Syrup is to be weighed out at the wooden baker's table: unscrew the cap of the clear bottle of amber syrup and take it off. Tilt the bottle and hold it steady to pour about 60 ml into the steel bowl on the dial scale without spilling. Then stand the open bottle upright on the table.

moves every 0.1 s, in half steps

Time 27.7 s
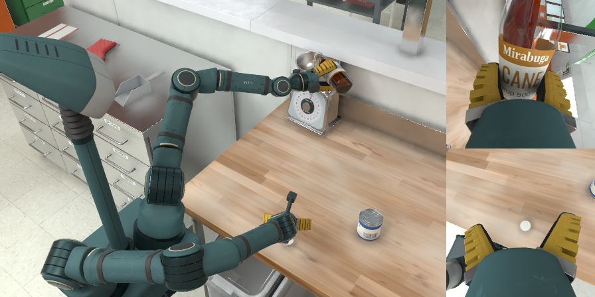C541 R526801499516570570597500477087e458735414 L578749620597500525500400500060e449731593

L498502501509500501500
L498508501517500504500
L498516501524500505500
L500520500529500507500
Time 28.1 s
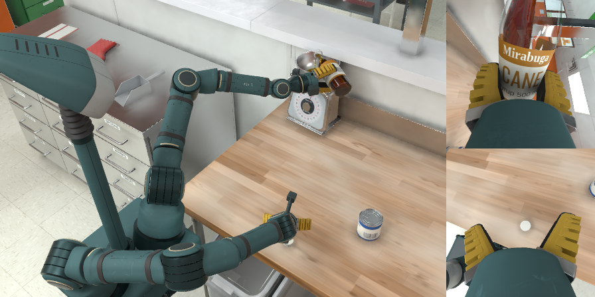C541 R526801498516570570597500477087e458735414 L578751620597500525504401486060e449731593

L500518500527500506500
L500512500519500503500
L497504499510500502500
hold
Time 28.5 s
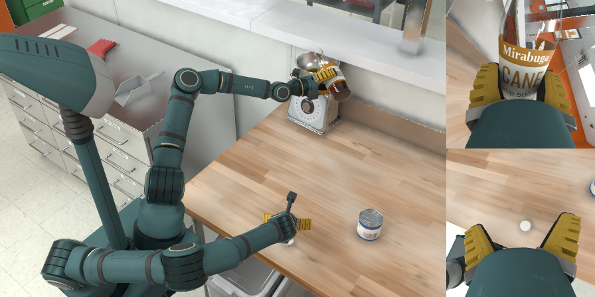C541 R526801499516570570597500477087e458735414 L578754620597500525507404475060e450731592

hold
L500498500
hold
hold
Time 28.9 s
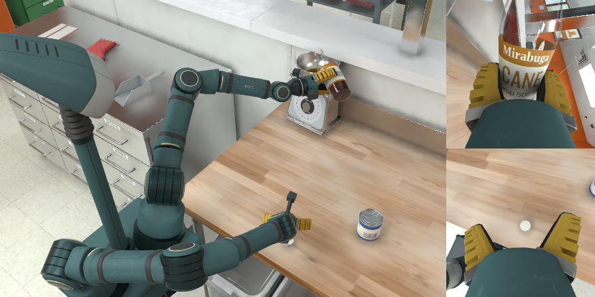C541 R526801499516570570597500477087e458735414 L578754620597501525507404475060e450731592

L498496496504502498500
L499496492509502501500
L499498487516502502500
L500496480522502501500
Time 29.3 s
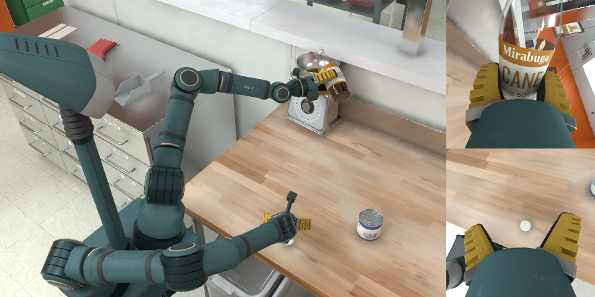C541 R526801499516570570597500477087e458735414 L578754618597500524508406466060e450730592

L499502477528504503500
L497510477532504504500
L494522481534504503500
L493532483536504504500
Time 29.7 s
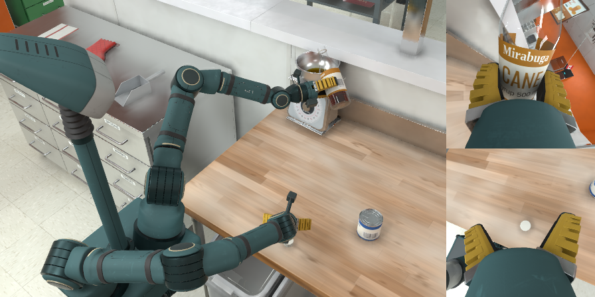C541 R526801498516570570597500477087e458735414 L577758614598498521510418444060e451727591

L493542488536504504500
L492550491535504505500
L491554493535504505500
L491552493535504505500
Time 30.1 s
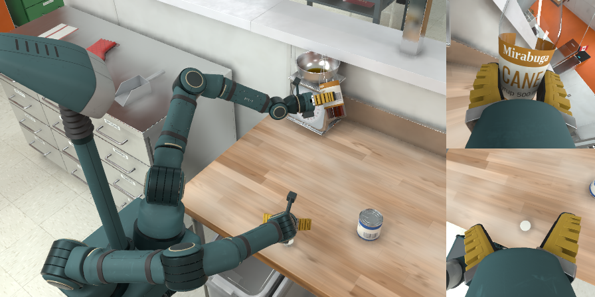C541 R526801499516570570597500477087e458735414 L575769612598497517511436424060e453730592

L490552491535504505500
L492552491535504505500
L492552491535504505500
L491554493535504505500e514516503
